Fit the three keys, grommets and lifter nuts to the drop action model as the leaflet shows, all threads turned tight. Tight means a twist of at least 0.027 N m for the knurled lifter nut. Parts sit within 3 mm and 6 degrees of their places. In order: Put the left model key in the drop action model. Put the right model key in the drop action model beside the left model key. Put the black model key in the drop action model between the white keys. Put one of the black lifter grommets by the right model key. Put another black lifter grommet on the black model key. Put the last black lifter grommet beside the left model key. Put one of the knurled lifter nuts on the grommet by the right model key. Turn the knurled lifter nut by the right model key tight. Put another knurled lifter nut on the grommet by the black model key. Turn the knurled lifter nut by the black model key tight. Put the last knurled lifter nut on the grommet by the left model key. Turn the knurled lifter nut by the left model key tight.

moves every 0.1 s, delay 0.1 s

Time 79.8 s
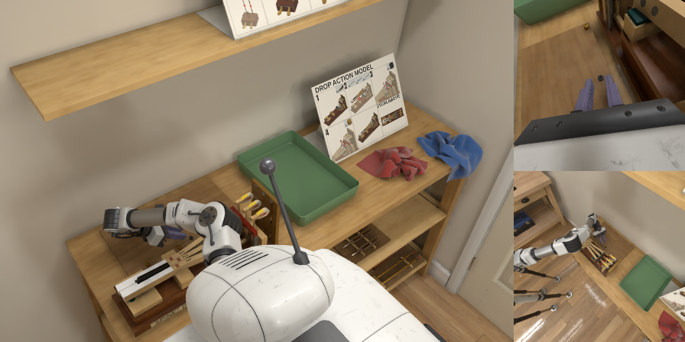C543 R442794498570563534544500410022e476721442

hold
R504505502500500500504
R509511504
R513515507
R513516507
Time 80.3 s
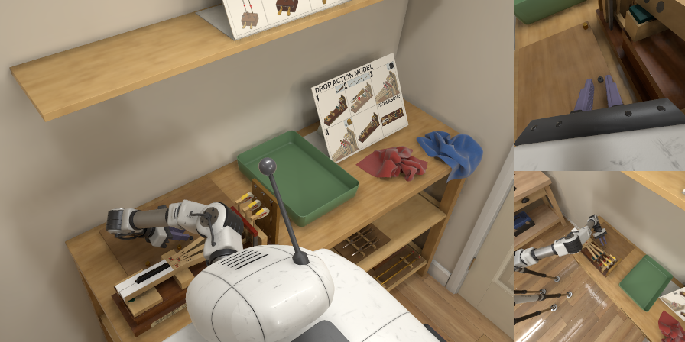C543 R444796499570563534544500410023e476722442

R511515506
R509512504
hold
hold
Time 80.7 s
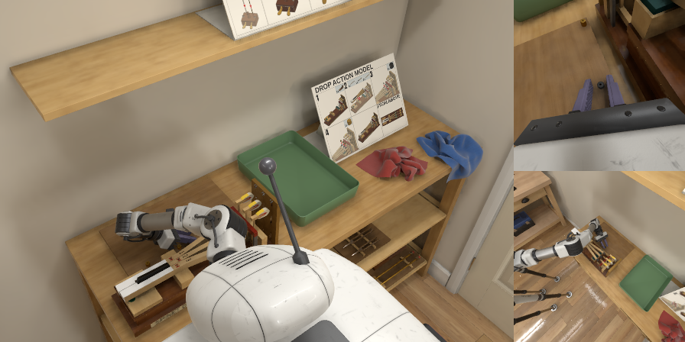C543 R449801501570563534544500410026e479725443

R500502500
hold
hold
R500502499500500500481
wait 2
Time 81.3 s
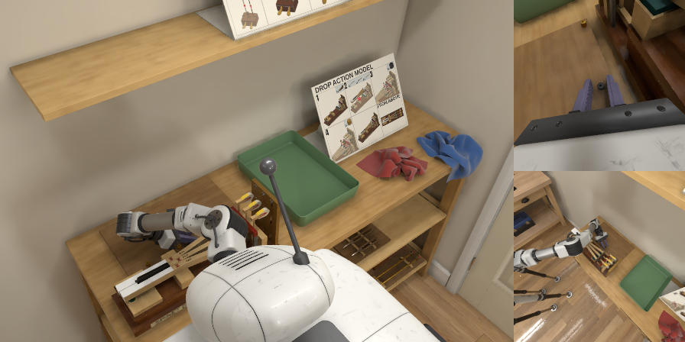C543 R449802501570563534544501410025e479725443

hold
hold
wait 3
R500493500
R500483500
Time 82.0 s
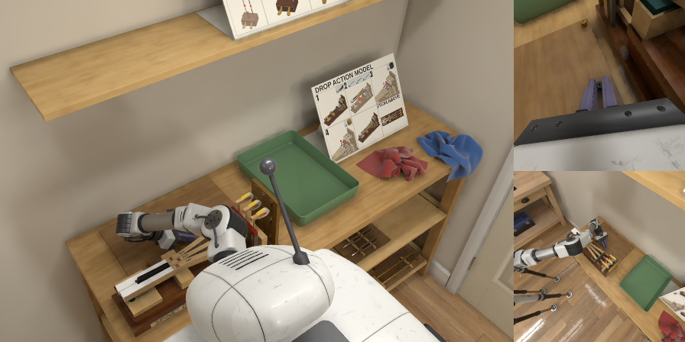C543 R449802501570563534544501410011e479725443

R500469502500498500500
R501461503501495500500
R501457507500489500500
R501457510500485500500
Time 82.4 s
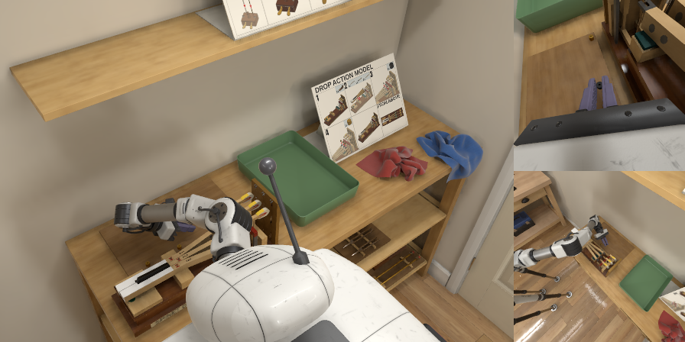C543 R449788502568563538548501412011e482718442

R503460509500482500500
R505464507500481500500
R509471502499481500500e537476490
R512477498499481501500e544486490
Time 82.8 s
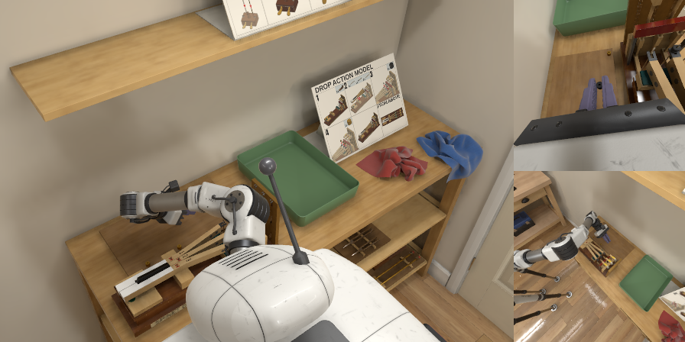C543 R450773506556562554569501428011e491703439

R516484494500481501500e550492489
R519487491500482500500e552497487
R520490489500482500500e553500484
R521492488500481501500e555503480
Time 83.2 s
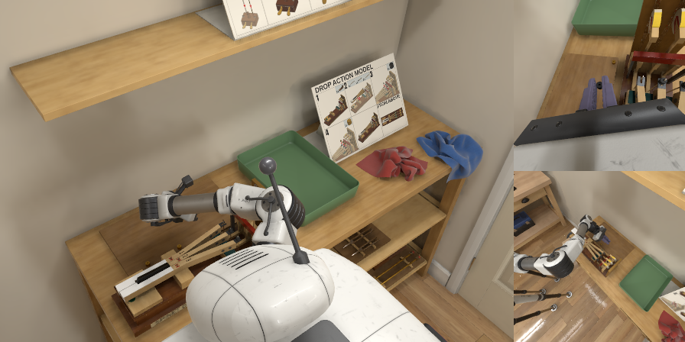C543 R456766503542563566584500446011e511699434

R522492488500481501500e557511478
R523491489500482500500e560519475
R523491491500482500500e555520472
R523492492500483500500e547511468
